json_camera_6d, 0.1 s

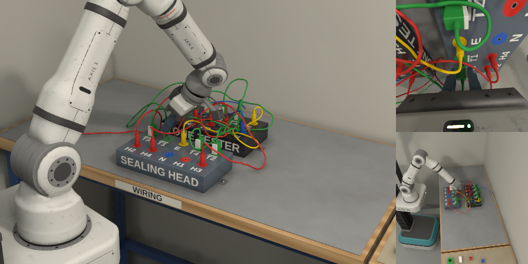R -78 -16 1679, -50 62 60, -50 36 -79, 24. Base. Camera 805, 2 -90 -43
{"arm": {"position": [-0.078, -0.016, 1.679], "rotation": [0.705, 0.698, -0.127, -0.500, 0.361, -0.787], "gripper": 0.024}, "base": [0.000, 0.000, 0.000]}

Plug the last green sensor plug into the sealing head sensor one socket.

{"arm": {"position": [-0.073, -0.013, 1.677], "rotation": [0.705, 0.698, -0.128, -0.500, 0.360, -0.788], "gripper": 0.000}, "base": [0.000, 0.000, 0.000]}
